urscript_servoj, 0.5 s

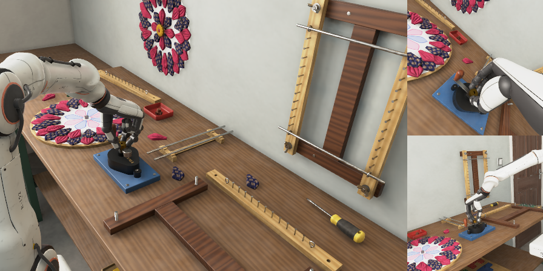R joints -48 -2 114 -47 49 47, 474 359 901, 0 1 -100, 99 14 0, 15, tips 14 45 175, 32 81 178, 4 82 177, -14 61 79, -31 60 72. Torso joints 335. Base. Camera 7 -564 1524, 57 65 -50, 77 -64 5
servoj([-0.8321, -0.0292, 1.9863, -0.8148, 0.8624, 0.8213])
rq_move(226)
set_thumb([0.014, 0.045, 0.175])
set_index([0.032, 0.081, 0.178])
set_middle([0.004, 0.082, 0.177])
set_ring([-0.014, 0.061, 0.079])
set_little([-0.031, 0.060, 0.072])
set_torso([0.335])
set_base([0.000, 0.000, 0.0000])

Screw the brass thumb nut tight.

servoj([-0.8567, -0.0044, 1.9576, -0.8879, 0.9587, 0.9219])
rq_move(254)
set_thumb([0.026, 0.088, 0.156])
set_index([0.029, 0.058, 0.168])
set_middle([0.008, 0.061, 0.166])
set_base([0.000, 0.000, -0.0006])
